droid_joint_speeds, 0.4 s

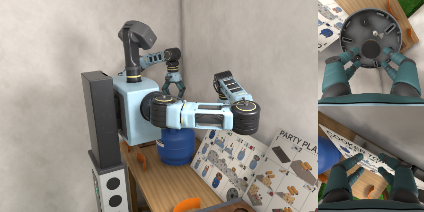R joints 86 46 -76 117 -99 90 -45, 461 -118 992, 25 11 -96, 42 -91 0, 32, tips 19 -24 131, 19 24 131, -19 24 131, -19 -24 131. L joints 110 58 -81 130 115 -103 26, 329 175 1068, 0 1 -100, -65 76 0, 50, tips 19 33 130, 19 -33 131, -19 -33 131, -19 33 131. Torso joints 661. Base. Camera -308 -1053 1466, 39 87 -31, 90 -42 -5

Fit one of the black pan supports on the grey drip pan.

[0.00, 0.00, 0.00, 0.00, 0.00, 0.00, 0.00, 0.72, 0.000, 0.000, 0.000, 0.000, 0.000, 0.000, 0.000, 0.000, 0.000, 0.000, 0.000, 0.000, 0.00, 0.00, 0.01, 0.00, 0.00, -0.01, 0.00, 0.55, 0.000, 0.000, 0.000, 0.000, 0.000, 0.000, 0.000, 0.000, 0.000, 0.000, 0.000, 0.000, 0.000, 0.000, 0.000, 0.000]
